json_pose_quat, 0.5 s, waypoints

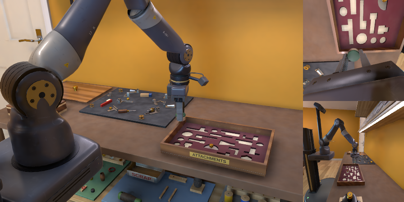R 511 -187 69, 0 0 -100, -97 -24 0, 36. Base. Camera -373 -537 515, 82 43 -38, 44 -89 -6
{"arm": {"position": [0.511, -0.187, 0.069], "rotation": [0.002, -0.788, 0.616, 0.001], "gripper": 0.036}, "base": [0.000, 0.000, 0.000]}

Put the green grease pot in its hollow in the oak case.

{"arm": {"position": [0.479, -0.225, 0.061], "rotation": [-0.001, -0.788, 0.616, 0.001], "gripper": 0.030}}
